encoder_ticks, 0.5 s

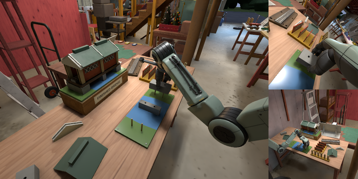R joints 38 22 100 -35 -104 55, 456 -431 100, 1 0 -100, -30 -95 -1, 44, tips 19 24 148, 31 87 150, 8 87 150, -14 51 67. Torso joints 648. Base. Camera 476 200 508, 17 -79 -59, -97 -22 2
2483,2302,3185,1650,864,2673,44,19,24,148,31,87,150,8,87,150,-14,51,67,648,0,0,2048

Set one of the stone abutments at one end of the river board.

2483,2296,3176,1652,877,2683,29,22,54,141,30,72,147,7,73,145,-14,51,67,648,0,0,2048
